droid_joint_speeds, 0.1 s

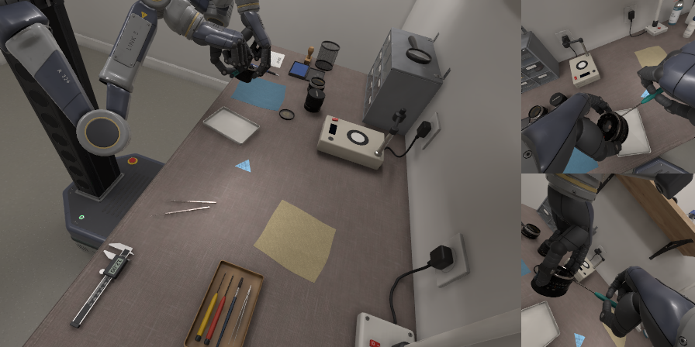R joints 9 52 -59 116 0 -96 39, 494 7 221, 46 -3 -89, 85 30 43, 0, tips 18 36 107, 19 54 108, 7 46 63, -10 43 56, -22 42 51. L joints 38 63 -55 105 60 -99 56, 476 108 187, -23 -35 -91, -97 1 24, 55, tips 16 -14 124, 24 -83 125, 6 -84 125, -10 -43 55, -22 -42 51. Torso joints 536. Camera 685 -605 596, -8 65 -75, 94 30 16

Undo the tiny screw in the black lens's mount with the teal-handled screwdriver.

[0.00, 0.00, 0.00, 0.00, 0.00, 0.00, 0.00, 0.99, 0.000, 0.000, 0.000, 0.000, 0.000, 0.000, 0.000, 0.000, 0.000, 0.000, 0.000, 0.000, 0.000, 0.000, 0.000, 0.00, 0.00, 0.00, 0.00, 0.00, 0.00, 0.00, 0.58, 0.000, 0.000, 0.000, 0.000, 0.000, 0.000, 0.000, 0.000, 0.000, 0.000, 0.000, 0.000, 0.000, 0.000, 0.000, 0.000]
